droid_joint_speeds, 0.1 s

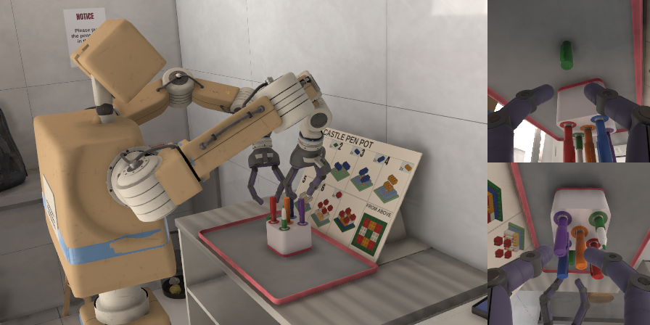R joints 118 9 -112 72 -58 36 -14, 483 -53 975, 3 36 -93, -100 4 -2, 29, tips 0 -23 146, 0 22 146. L joints 113 14 -131 66 -44 51 -44, 486 141 900, -14 -38 -91, 94 -34 0, 29, tips 0 23 146, 0 -22 147. Torso joints 432. Base. Camera -198 -1173 1439, 41 87 -27, 89 -44 -7

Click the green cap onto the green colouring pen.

[0.32, 0.39, 0.12, 0.90, -0.45, -0.43, 0.58, 0.77, 0.000, 0.000, 0.000, 0.000, 0.000, 0.000, -0.01, -0.02, -0.01, -0.03, 0.01, 0.01, 0.00, 0.77, 0.000, 0.000, 0.000, 0.000, 0.000, 0.000, -0.001, 0.000, 0.000, 0.00]
